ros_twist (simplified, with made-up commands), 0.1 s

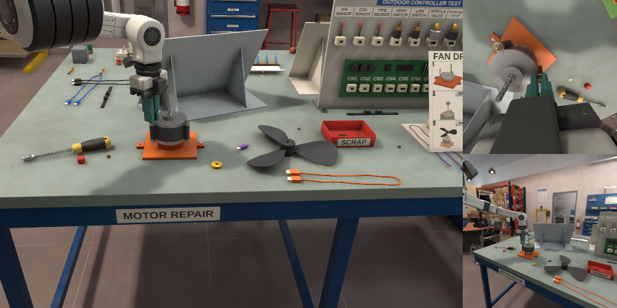R 774 13 992, -1 -1 -100, -90 43 1, 9. Base. Camera -211 -298 1479, 86 8 -51, 11 -99 4

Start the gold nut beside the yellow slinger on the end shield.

twist: {linear: {x: -0.001, y: -0.001, z: 0.000}, angular: {x: 0.04, y: -0.07, z: -1.86}}
gripper: {position: 0.000}
cmd_vel: {linear: {x: 0.000, y: 0.000}, angular: {z: 0.00}}
